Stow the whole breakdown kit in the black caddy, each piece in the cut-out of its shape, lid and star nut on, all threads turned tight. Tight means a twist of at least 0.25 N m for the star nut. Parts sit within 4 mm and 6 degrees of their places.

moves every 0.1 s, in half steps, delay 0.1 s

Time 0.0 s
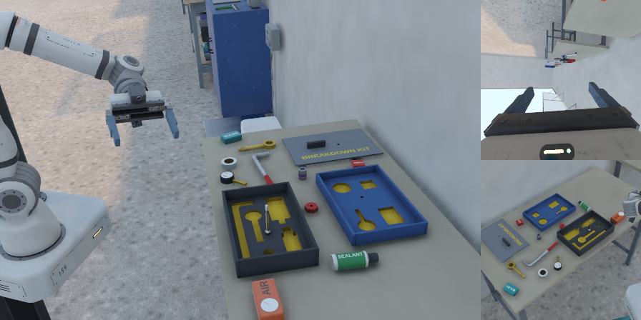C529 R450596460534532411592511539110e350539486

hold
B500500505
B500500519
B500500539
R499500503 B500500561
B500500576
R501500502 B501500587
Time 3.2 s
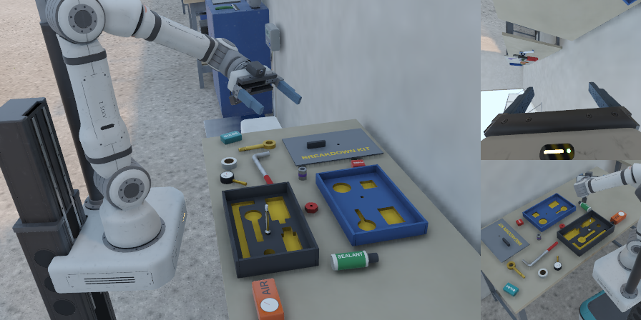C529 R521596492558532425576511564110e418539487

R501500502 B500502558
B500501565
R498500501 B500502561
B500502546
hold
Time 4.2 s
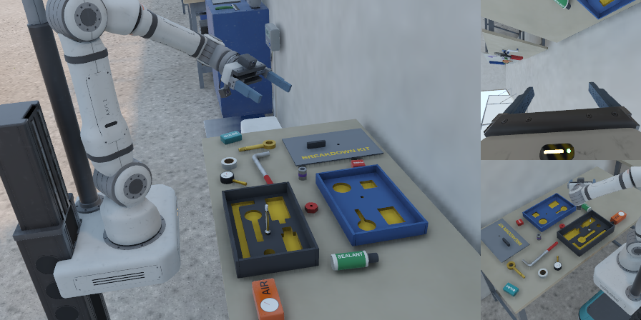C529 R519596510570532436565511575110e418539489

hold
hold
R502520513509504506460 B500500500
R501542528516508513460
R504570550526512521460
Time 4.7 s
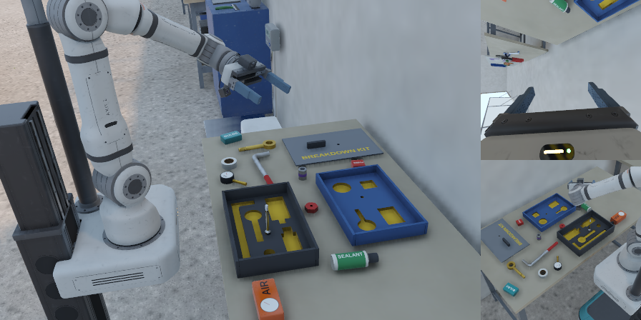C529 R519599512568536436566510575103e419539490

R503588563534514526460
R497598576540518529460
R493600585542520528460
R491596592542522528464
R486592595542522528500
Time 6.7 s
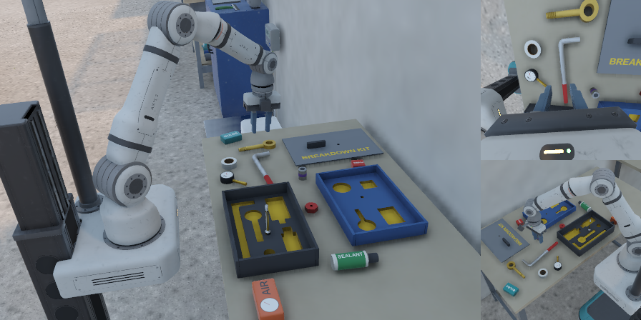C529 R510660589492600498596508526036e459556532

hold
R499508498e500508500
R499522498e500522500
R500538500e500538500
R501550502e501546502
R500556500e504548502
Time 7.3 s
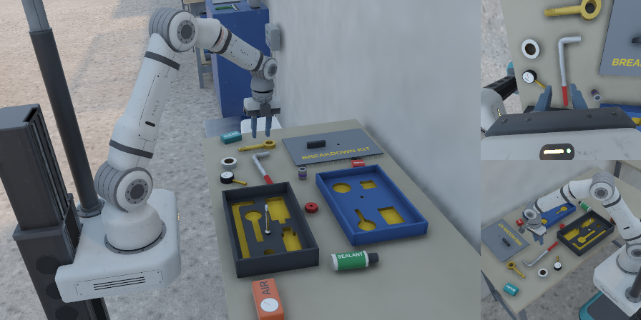C529 R510665589492600498596508527036e459559532

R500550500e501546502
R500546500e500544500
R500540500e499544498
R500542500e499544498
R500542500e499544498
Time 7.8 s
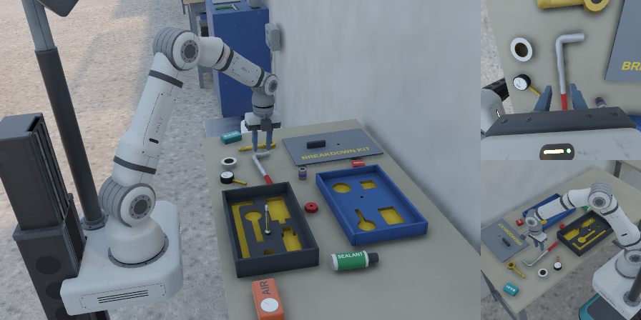C529 R510678589492600498596508527036e460571532

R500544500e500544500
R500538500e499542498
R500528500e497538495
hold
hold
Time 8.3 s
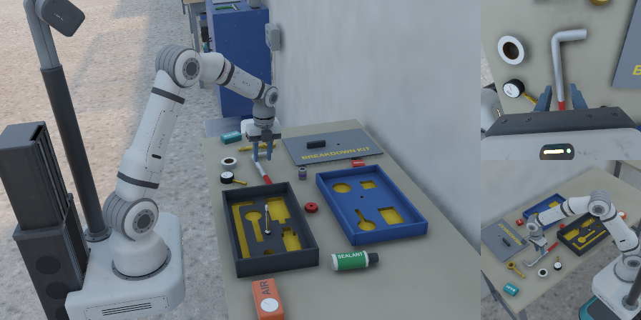C529 R510687589492600498596508527036e459582532

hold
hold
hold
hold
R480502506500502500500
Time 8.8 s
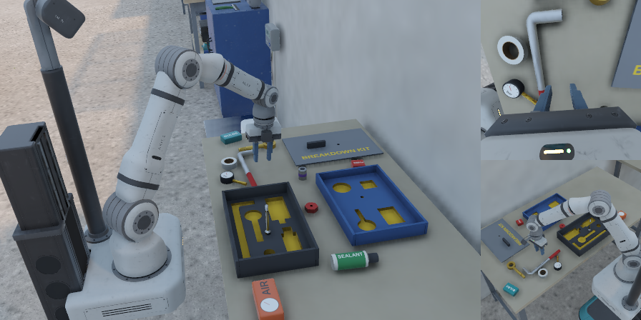C529 R510687589492600498596508527036e459583532

R461502513
R442504521500504500500
R435506525502504499500
R447514520500504500500
R465518513
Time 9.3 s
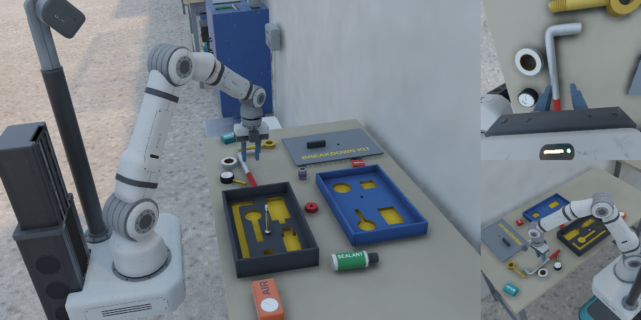C529 R498688594492600498597508524036e454581532

R484516505501502502500
hold
hold
hold
hold
R500504500
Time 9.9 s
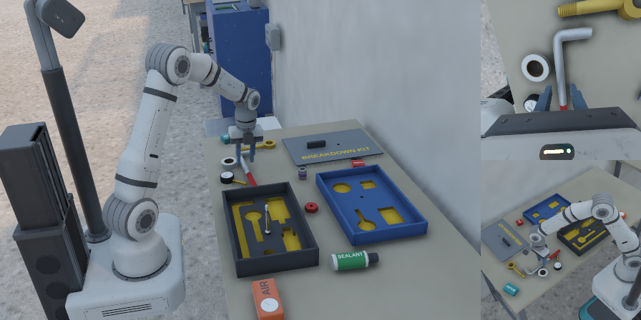C529 R495691595492600499597508523036e453581533

R500508500
R500510500
R500508500
R500508500
R498508501
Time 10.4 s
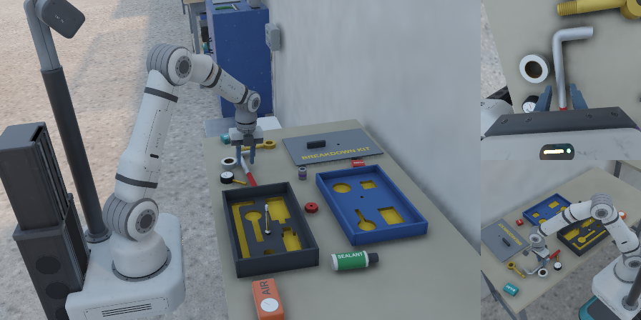C529 R495693595492600499597508523036e454582534

R498508501
R500508500
R500510500
R500510500
R497508499
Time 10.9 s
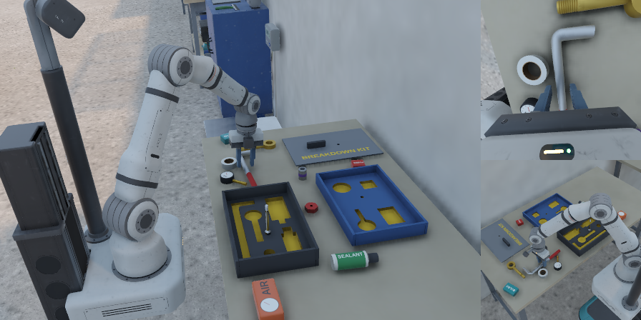C529 R495695595492600499597508523036e454582535

R499508498500500500472
R499506498
R500504500
hold
hold
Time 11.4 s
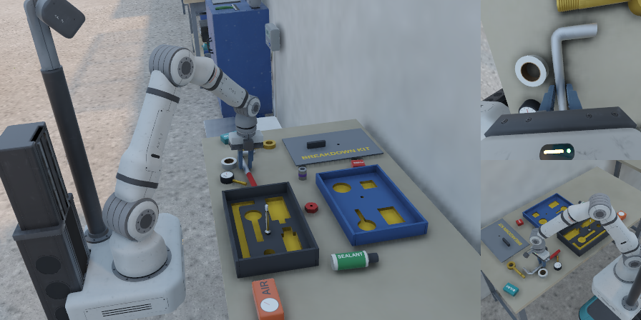C529 R495696595492600499597508523018e455583536

R500500500
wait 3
R499478498
R500454493
R499426472
R497414444500502500500
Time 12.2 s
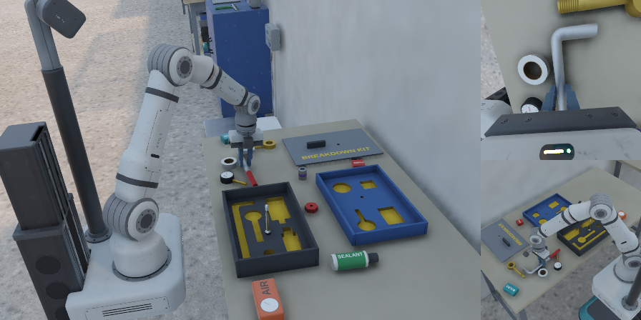C529 R495693594492600499597509523018e453582534

R494424411
R494442387500504500500
R491464372
R490476368500504500500
R491486365500504500500
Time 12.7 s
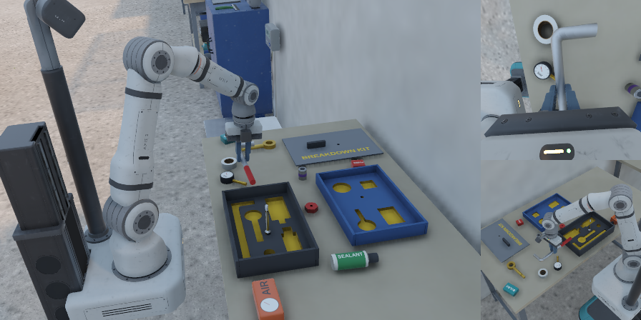C529 R494677572492600500597508521018e443571514

R491490365497504499500
R491494365497504499500
R492496367
R492502367500504500500
R491512370
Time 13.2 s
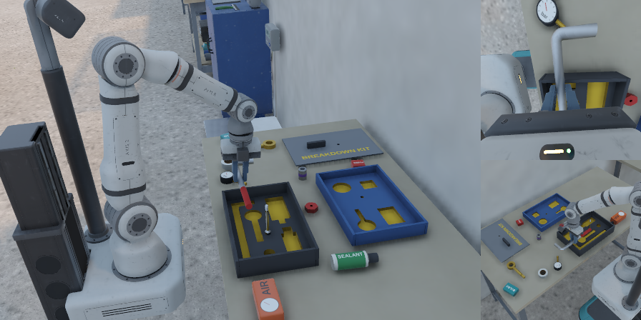C529 R492676538492600500598508518018e430567497

R492528381497504499500
R495544401497504499500
R496550436
R499548465
R498528487
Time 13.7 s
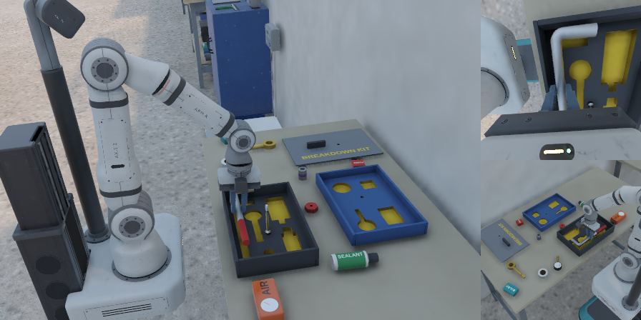C529 R490684511492600499599508514018e426566493

R499510496
hold
hold
hold
hold
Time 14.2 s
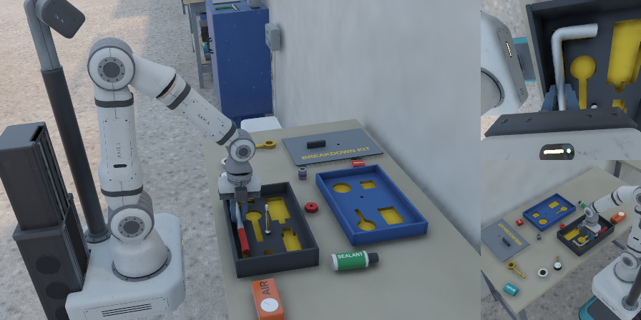C529 R490688509492600499599508515018e429567494

R500498500
R500504500
R500508500
R500510500
R500508500
R500506500
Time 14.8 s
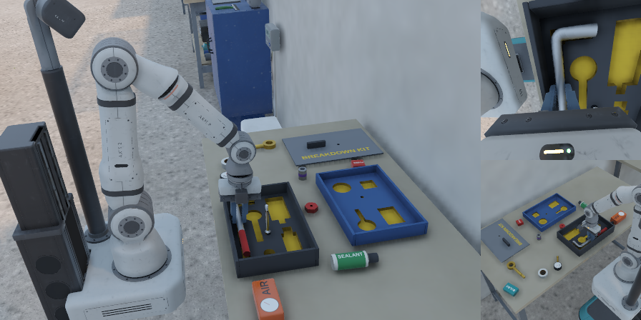C529 R490690509492600499599508515018e431567494

R500504500
hold
hold
hold
R500498500500500500510
R500500500500500500505
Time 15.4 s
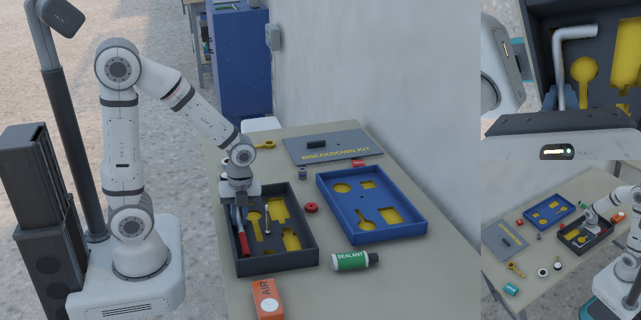C529 R490692509492600499599508515018e432567494

hold
hold
hold
hold
R498478501500502500500
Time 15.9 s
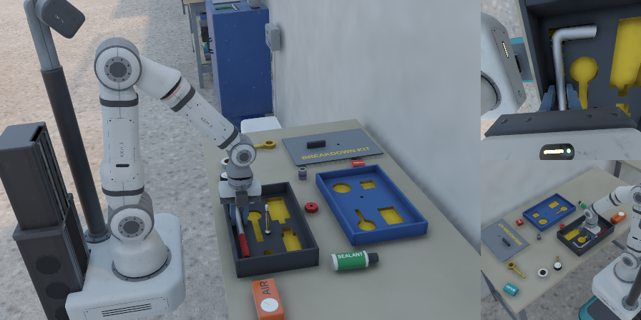C529 R491692509492600499599508515023e432567494

R499454506500504500500
R504438524501510497500
R510438548499518496500
R516450580502526492500
R521468606504532488512
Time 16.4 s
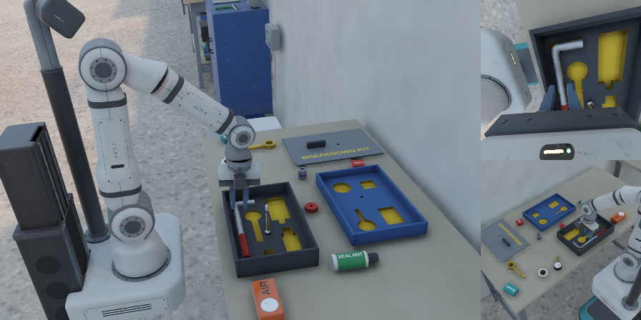C529 R491680516494600499600506505023e424566493

R525486622510538482500
R527500630515542479500
R527510633521544477500
R527514633526546478500
R526516631528548484500
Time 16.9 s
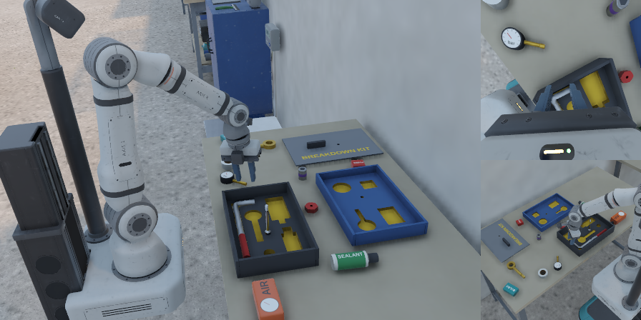C529 R497678547512599510595491471035e428566496

R526516631528548491500
R523516631523548502500
R520518630517546511500
R518518627508546519500
R517520625499546524500
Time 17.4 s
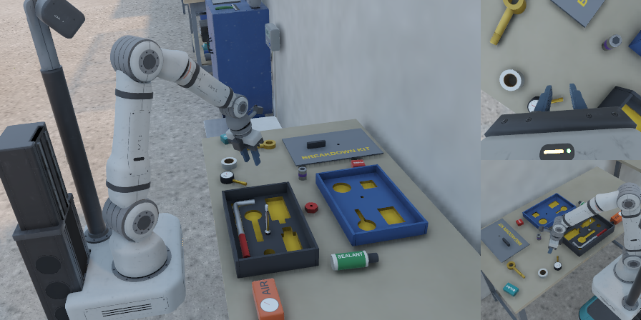C529 R502681580519596520575499434035e439570511

R516520623491546527500
R515520622486544526500
R517518622485542521500
R518518619487540516500
R518516615489534509500
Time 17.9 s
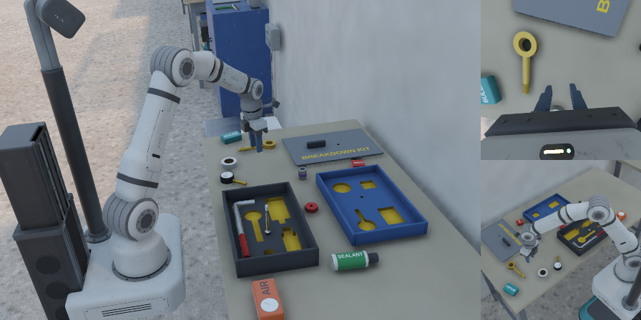C529 R506686611503600506543504410035e455584538

R515518604493528504500
R512522581498520501500
R508524549500514500500
R505516523
hold
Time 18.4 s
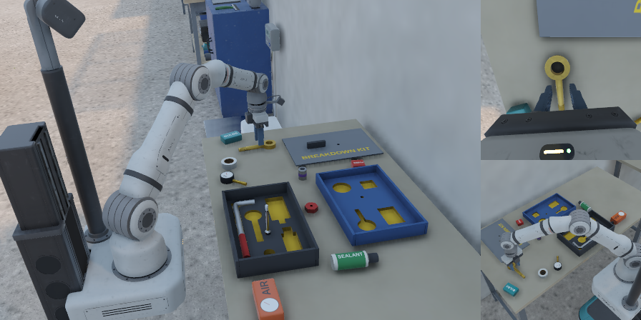C529 R509692632500600500524500403035e462602556

hold
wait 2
R500500500
R500502500
R500506500
R500508500
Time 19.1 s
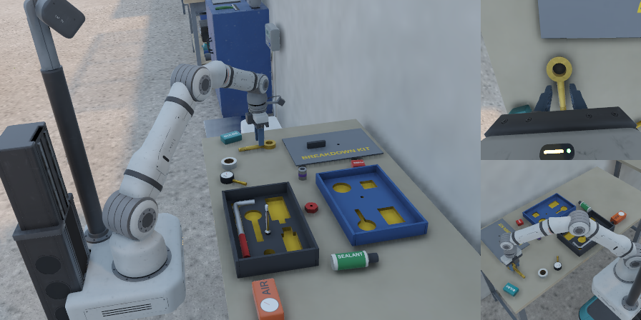C529 R509692632500600501524500403035e463603557

R499508498
R499508498
R500508500
R500508500
R500510500
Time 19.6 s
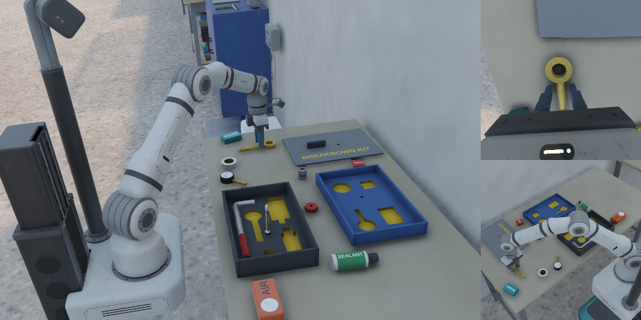C529 R509694632500600501524500403035e463604558

R500510500
R500508500500500500472
R500506500
hold
hold
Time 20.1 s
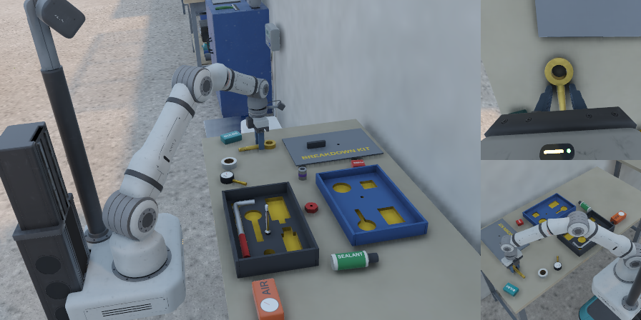C529 R509696632500600501524500403029e463604558

hold
hold
hold
hold
R499478498500498500500
R499454491500494500500
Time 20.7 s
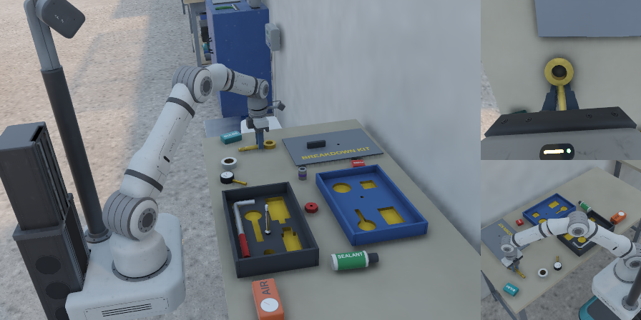C529 R509697632500600500524500403015e463604558

R498432468503486498500
R496426438505480497500
R495434408507472493500
R495448389510466489500
R494466377513462484500
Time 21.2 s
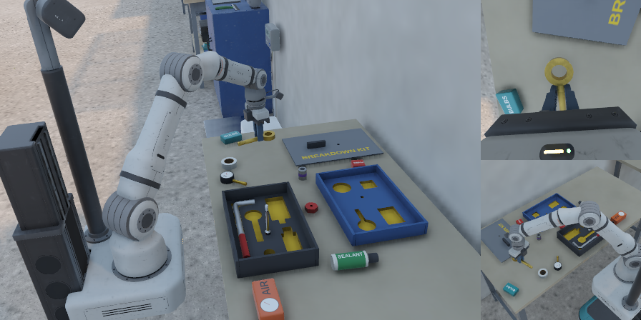C529 R508682618504600505540503409015e458591546

R495474375516460480500
R495480375514458477500
R495482375510456475500
R494482373503456475500
R493482371495456477500
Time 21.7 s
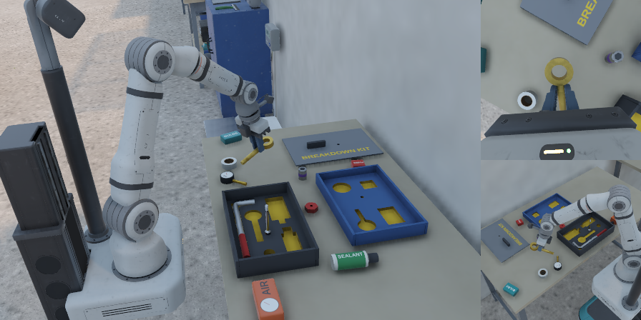C529 R508676586518596521571502430015e445573518

R491482370486456485500
R490484368478454495500
R489486366473454503500
R488488365472456509500
R485492364474456515500
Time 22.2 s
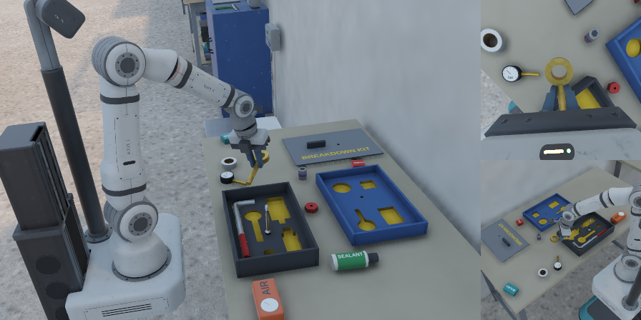C529 R506673553518597514593488464015e431567499

R487498366476458518500
R488510367480460518500
R489524373485462514500
R491544391490466511500
R493560416494472506500
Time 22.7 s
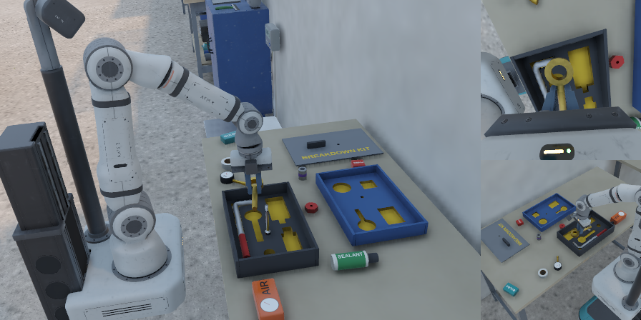C529 R503676519503600502600497500015e427566494

R495564448496480505500
R497554473497486502500
R502530492498492501500
R501510497
hold
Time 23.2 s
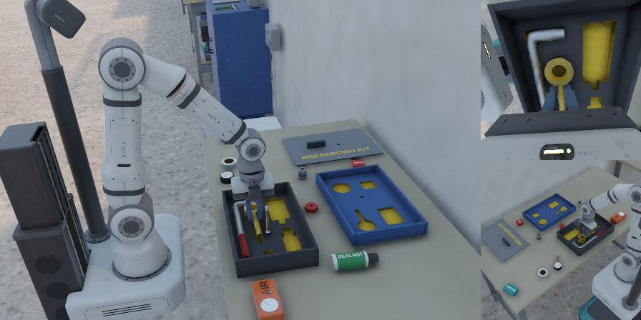C529 R502688510501600500599499514015e434567495

hold
R501498502
R501502502
R500508500
R500510500
R500510500
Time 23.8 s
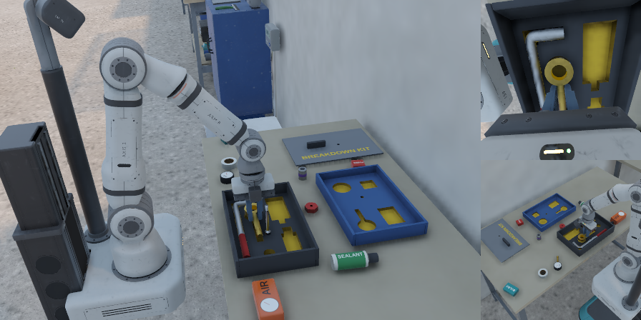C529 R502689510501600500599499514015e435567495

R500508500
R500508500
R499506498
hold
hold
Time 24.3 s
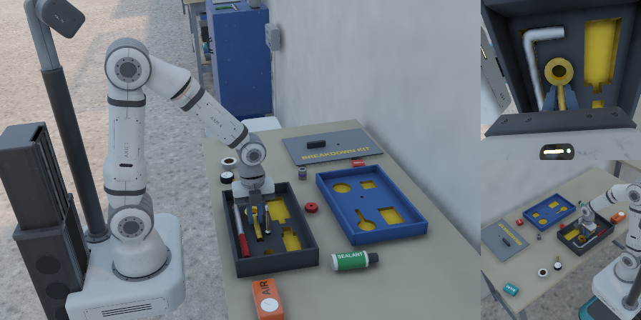C529 R502692510501600500599499514015e438568495

hold
R500500500500500500510
R500500500500500500507
R498498501
hold
hold
